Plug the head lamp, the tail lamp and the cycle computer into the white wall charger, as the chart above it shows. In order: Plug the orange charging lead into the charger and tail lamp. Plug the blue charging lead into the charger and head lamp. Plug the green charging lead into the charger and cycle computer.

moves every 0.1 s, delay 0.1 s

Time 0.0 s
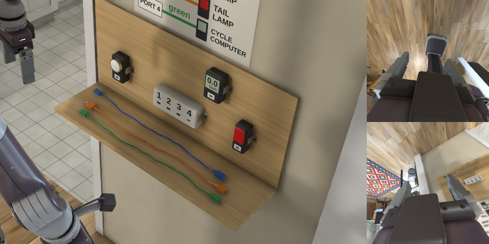C541 R473731421528590534444487582094e415629422 L413721545500600500562500422094e368629506

hold
R500499500 B504500502
B513499507
R501500501 L501500501 B526499513
B538499518
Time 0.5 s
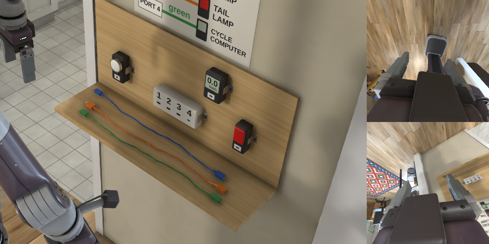C541 R475731424528590534442487581094e417629424 L414720547501600501563500422094e370629507

B548499523
B555499527
B560499529
B561499529
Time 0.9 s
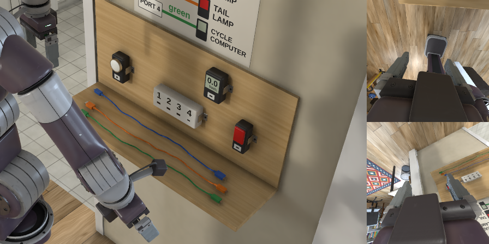C541 R496732446524590536437487576094e435629439 L425721565500600500569500427094e382629520

B559499528
L498499500 B554499527
B546499523
B537499518
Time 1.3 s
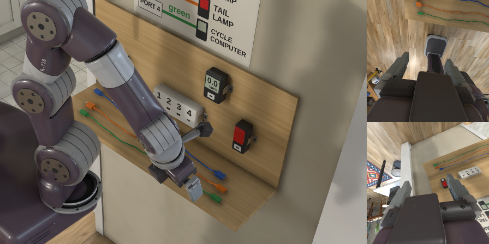C541 R516732472521590538430487571094e456629460 L436721585500600500575500434094e396629536

B526499512
B512500506
hold
hold
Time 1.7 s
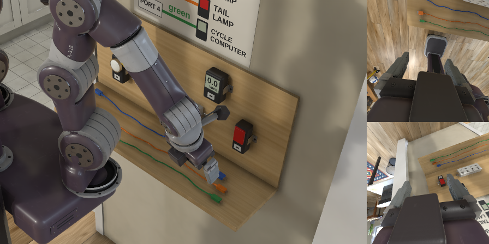C541 R522732482520590538428487568094e464629471 L439721592500600500577500436094e402628543

hold
hold
hold
hold
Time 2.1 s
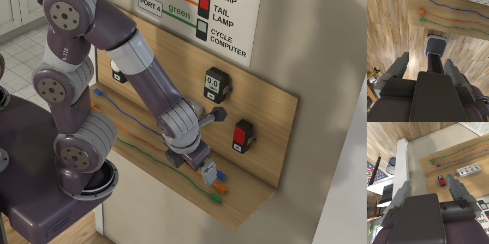C541 R521731481520590539428487568094e465629471 L438721591500600500577500436094e402629544

hold
hold
hold
hold
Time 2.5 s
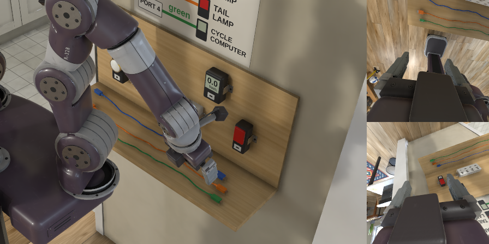C541 R521731482520590539428487568094e465629471 L438721591500600500577500436094e402629544

R500502500 L500502500
R500508500e500508500 L500508500e500508500
R500514500e498516500 L500515500e500517500
R499520500e499521500 L499520500e500521500
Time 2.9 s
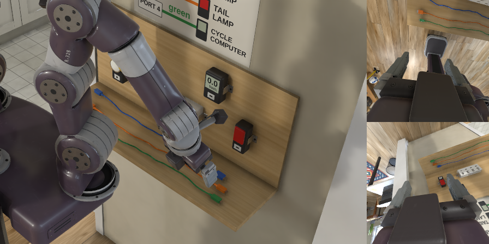C541 R522734482520590539428487568094e465630470 L438724591500600500577500436094e402630544

R499525500e504521499 L499524500e501521502
R500524500e504521499 L500524500e502521502
R500521500e501520500 L500521500e500520500
R500518500e499520500 L499519500e499520499
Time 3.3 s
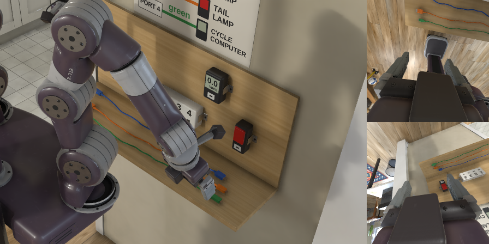C541 R522745482520590539428487568094e466640470 L438734591500600500577500436094e403639544

R499520500e500520500 L499520499e500520500
R499519500e500520500 L499519499e500520500
R499519500e499520500 L500519500e500520500
R499520500e500520500 L500519500e500520500
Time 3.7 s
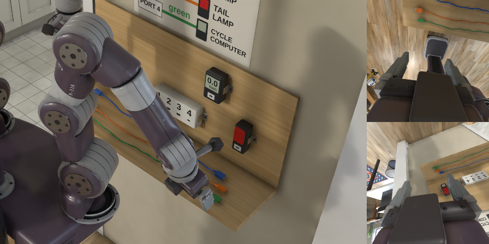C541 R522754482520590539428487568094e466649470 L438743591500600500577500436094e403648544

R500518500e500520500 L499518500e500520500
R500516499e498519501 L499517500e499520499
R499513499e494519502 L500513500e498519498
R499507500e495512502 L500506500e499511498
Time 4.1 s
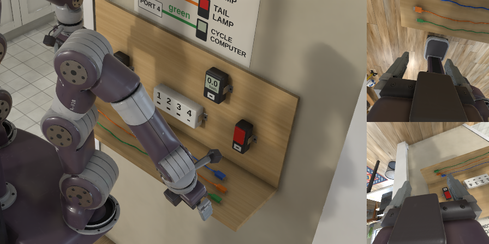C541 R521762482520590539428487568094e466657470 L438751591500600500577500436094e402657544

L499501500
hold
hold
hold
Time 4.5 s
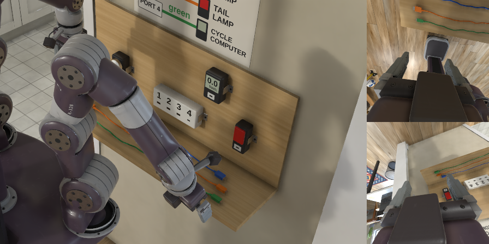C541 R521763482520590539428487568094e464660471 L438752591500600500577500436094e402660543

R504504508497493501500 L501507504501493499500
R507509517495485503500 L501513509502487498500
R509511520494483504500 L502515511502485499500
R509511520494483503500 L502515511503484499500
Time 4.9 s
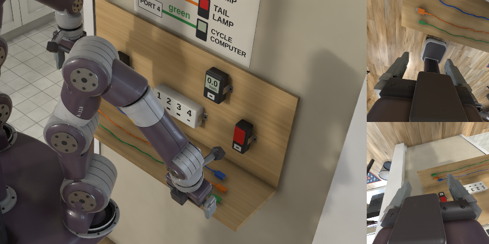C541 R523765486512593536419488558094e469661470 L438756594502600502584500446094e403660545

R508511520494483502500 L502515510503484498500
R508511519493482501500 L501514510503484498500
R508510519493482501500 L500515510504484499500
R509510520494483501500 L501515511504484499500
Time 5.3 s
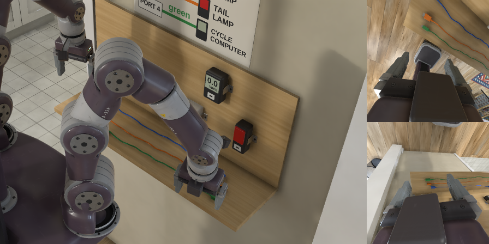C541 R527771495501596527407491535094e482662472 L439763599502600507595500469094e406662550

R509511520494483501500 L501514510503485499500
R508511520493483500497 L501514510503485499497
R508510520493483499500 L501514511504484499500
R508510520493483499487 L501515510504484500488
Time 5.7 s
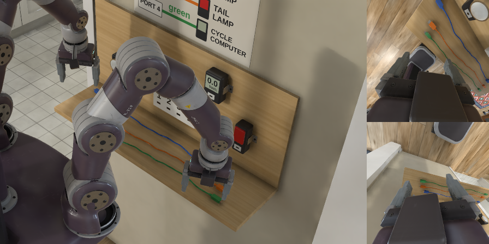C541 R531776504494599515401493511091e492665479 L440770604501599512600500493091e410664555

R508511519493483498500 L501515510504484500500
R508511519494483498486 L501514510504484500487
R508510519494483498500 L501514510504485500500
R508510519493483497487 L501515510504485500487
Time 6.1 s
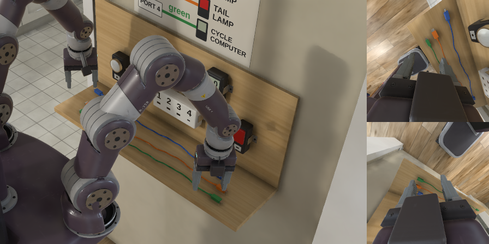C541 R535781514495600503401495485064e499670488 L440777609497598517598500519066e414668561

R508511520494483496500 L500515510503484501500
R509511520494483496486 L500515510503484501488
R509511519494483496500 L501514510504484501500
R508511519494483495489 L501515510504484501489
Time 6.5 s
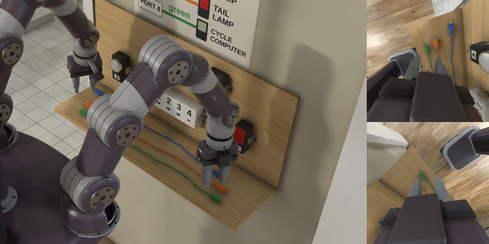C541 R538786523501600491408497460037e503676498 L441784614490598520591500542041e420673567

R508511519494483494500 L501516510504484502500
R508512519495483494500 L501516510503484502500
R508513518495483494500 L502516509503484502500
R508514517494484495500 L502517509503484502500
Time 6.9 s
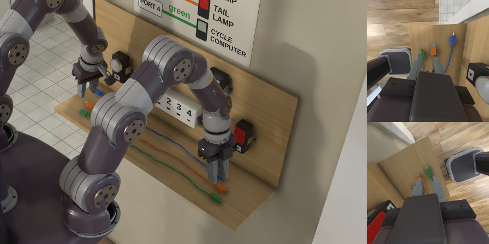C541 R542792532513598484422500437026e504682508 L442791618482596521577501564030e425680572

R507516513495486496500 L503518508503487502500
R505516509497489496500 L503517506503490501500
R502509503499494497500 L501510502
R500502500 L499502499500499500500
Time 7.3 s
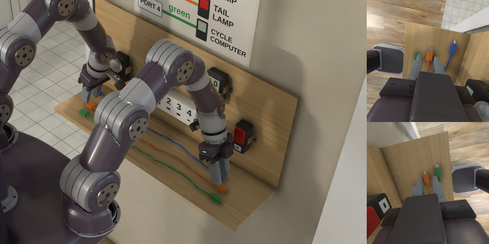C541 R545799538522596481436499423026e505689515 L443799622476595520564500577030e431688578

L499498499500500500500
hold
hold
hold
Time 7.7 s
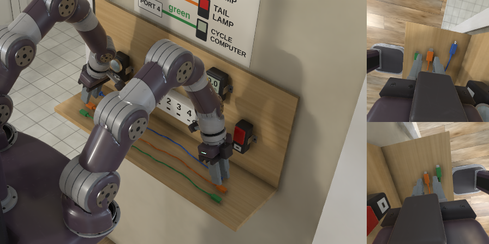C541 R545799537523596481436500423026e505689516 L443799622476595520564500577030e431689578

hold
R499498498
hold
hold
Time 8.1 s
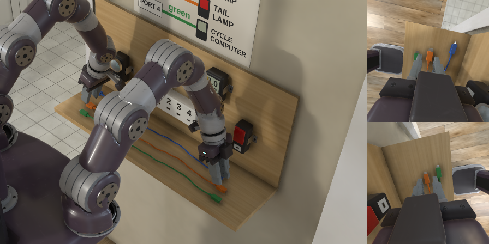C541 R545798537523596481436500423026e505689516 L443799622476595520564500577030e431689578

hold
R499508502 L501508500
R498517504500501500500 L503517501
R498520505 L504520502500501500500
R499519504 L503518501
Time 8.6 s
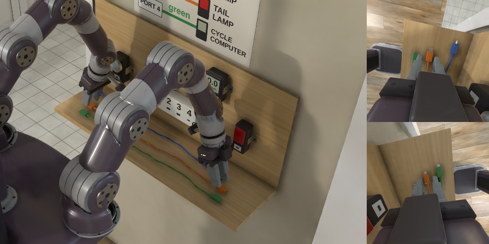C541 R545802538523596481436500424026e506692518 L444803622475595520564500577030e433692580

R499514502 L501512500
R499507501 L500507499
R499503499 L500503499
hold
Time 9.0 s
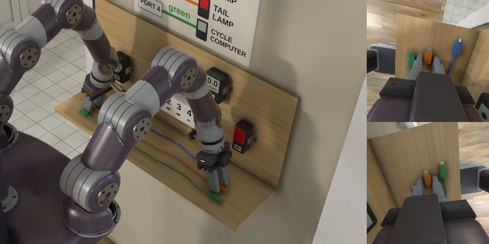C541 R544809540523596481435500424026e507696520 L445809623476595520564500576030e435696582

L500503499500500500500
hold
hold
L500502499
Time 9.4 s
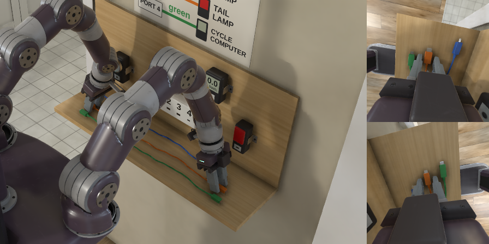C541 R544809540523596481435501424026e507697520 L445809623476595521564499577030e435696582

R500502499500500501474 L500501499500500500470
hold
hold
hold
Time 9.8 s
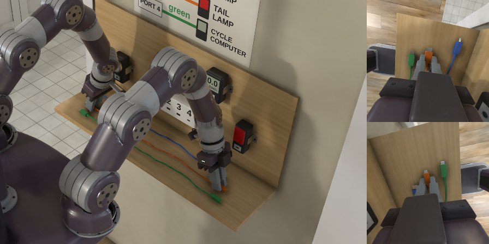C541 R545809540522596482435500424013e508697520 L445809623476595521564499576017e435696581

R498502498499500500500
hold
hold
R498487496500496501500 L501486496499504500500
R497474495500492501500 L503473492499508500500
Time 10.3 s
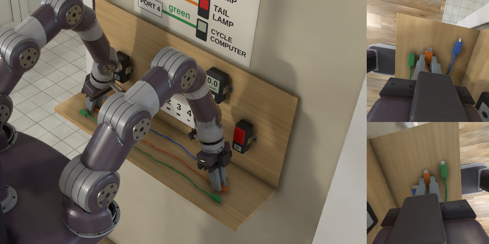C541 R545809540523596481435501424013e507697520 L445809623476595521564499576017e435696582

R499471496500487500500 L510472486500513500500
R502477496500483500500 L517478481500517500500
R505482497500482500500 L522484480500518500500
R505486498499482500500 L525488480500518500500
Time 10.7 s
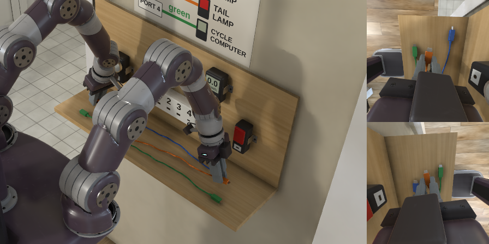C541 R545798538525596486451500413013e504688515 L450798618480595525578500563017e434687574

R504488499500482500500 L525490479499518500500
R504489499500482500500 L524491479499518500500
R504489498500482501500 L524492479499518500500
R505490498500482501500 L525492479500518499500
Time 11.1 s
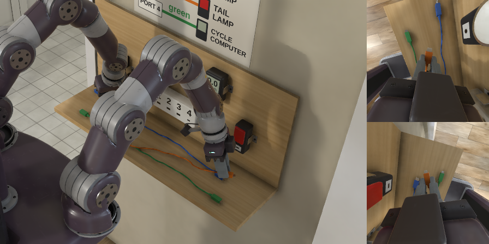C541 R547793538528596494478500402013e503683510 L461794609487595530592500539017e436683566

R505491499500482500500 L525493480500518499500
R504491499500482500500 L525493480499518500500
R504490498500482501500 L525492480499518500500
R505490498500482501500 L525492479500518499500
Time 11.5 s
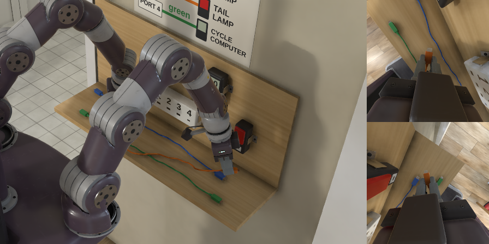C541 R549789538528596501506500400013e503680506 L473791600496595532599500511017e439682559

R504491498500481501500 L525492479500518499500
R504490499500481500500 L525492480499519499500
R504491499500482500500 L525493481499519500500
R503492498500482500500 L524494481500518500500
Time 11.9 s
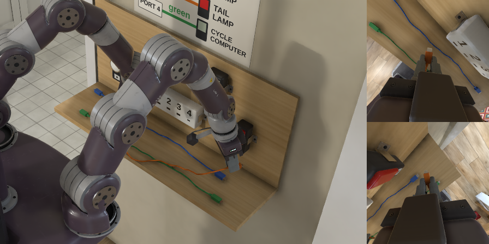C541 R552785537526596509534500406013e503677502 L485787592506595531598500483017e441680554

R503494498500481500500 L524494482500518499500
R503494498500481500500 L525494483499518499500
R503495499500481499500 L525495484499518500500
R503496499501482499500 L524497488500517500500
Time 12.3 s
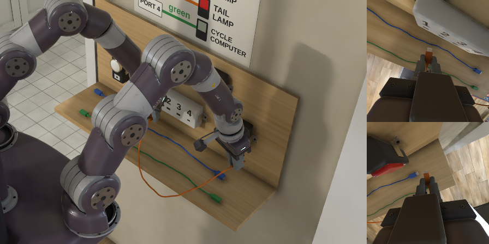C541 R554782537522596516559500419013e504676499 L497785584514595529590500456017e443681550

R503498502501485499500 L521501496500514499500
R504499505501489499500 L516504504499511499500
R503499504500494499500 L508503506
L501500503500501499500
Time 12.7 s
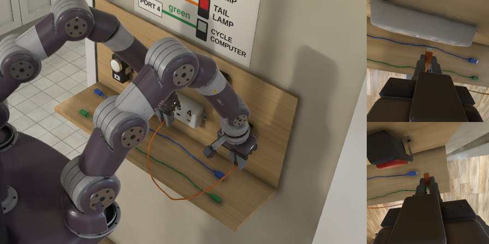C541 R556782538519596522576500435013e506676498 L507785582520595524578500437017e447684550

hold
hold
L499499499
hold
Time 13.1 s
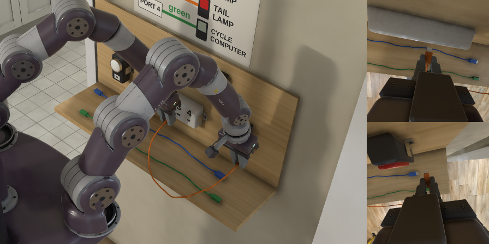C541 R556781538519596522577500436013e506676498 L508785583521595524577499436017e447684551

R498499501
hold
hold
hold
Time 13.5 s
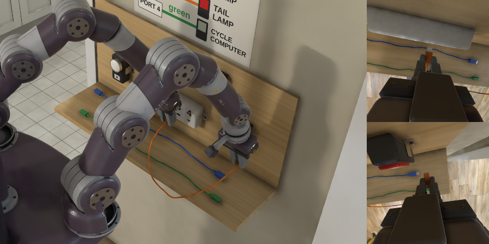C541 R556781538519596522577500436013e506676498 L508785583521595524577499436017e447684551

hold
L500499501
L501500501
L502500502
L503500503501500500500
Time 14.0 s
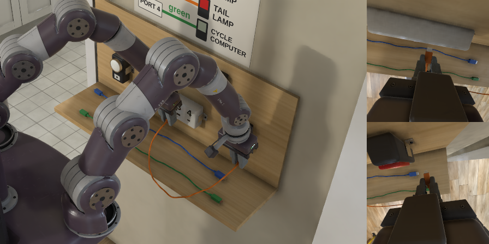C541 R556781538519596522577500436013e506676498 L508785583521595524577499436017e448685551

L502500504
L502499504
L502499504
L503499505
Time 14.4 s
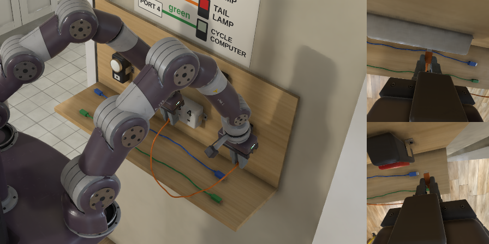C541 R556781538519596522577500436013e506676498 L510786584520595525577500436017e449686552

L503499505
L504500506
L505500507
L506500508
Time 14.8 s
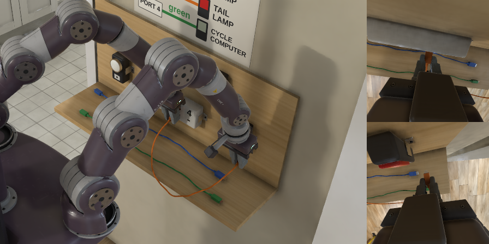C541 R556781538519596522577500436013e506676498 L510786585520595524577500436017e449687553

L507500509
L507500509
L508500510
L500500502500500499500
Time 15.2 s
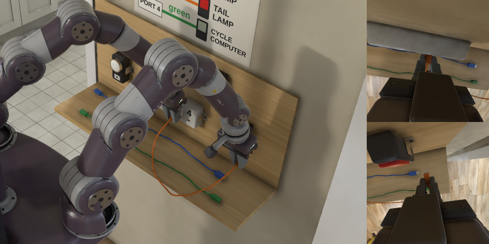C541 R555781537519596522577500436013e506676498 L511786586519595524577501436017e450688553

hold
L500500502501500499500
hold
L501500502
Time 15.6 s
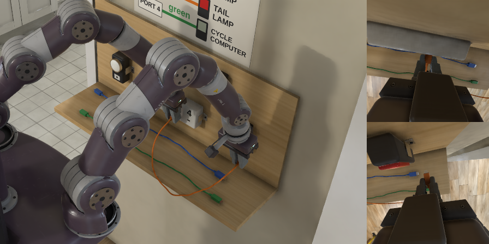C541 R556781538519596522577500436013e506677498 L511786586520595524577500436017e450687553

hold
L500500501
L498500499
L497500498501500499500
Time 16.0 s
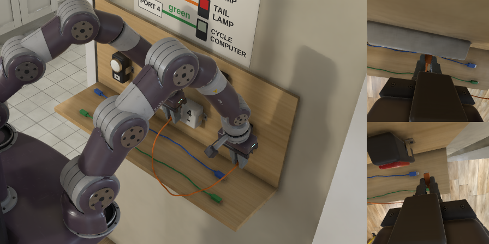C541 R556781538519596522577500436013e506676498 L511786586520595524577500436017e450687553

hold
hold
hold
hold
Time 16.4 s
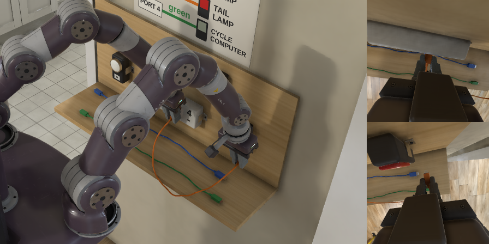C541 R556782538519596522577500436013e506676498 L511786586521594525577500436017e449687552

hold
hold
L498499499500500500500
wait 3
L499499500
hold
hold
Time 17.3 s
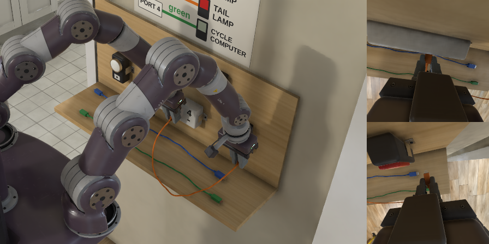C541 R556781538519596522577500436013e506676498 L511786586521594525577500436017e449687552

hold
hold
L499499500500500500512
hold
hold
